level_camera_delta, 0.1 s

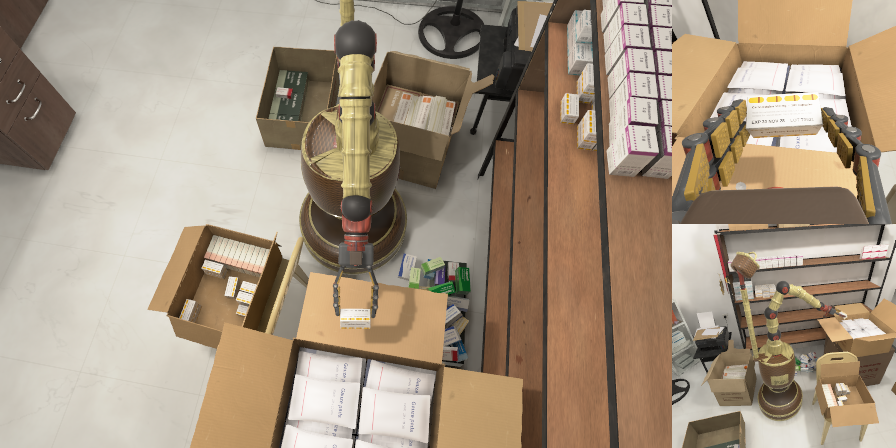R -12 1276 320, -3 47 -88, -100 -1 3, 80. Base. Camera 2323, -5 91 41, 100 5 0

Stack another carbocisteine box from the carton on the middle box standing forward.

R578490501500486499496 B500500500
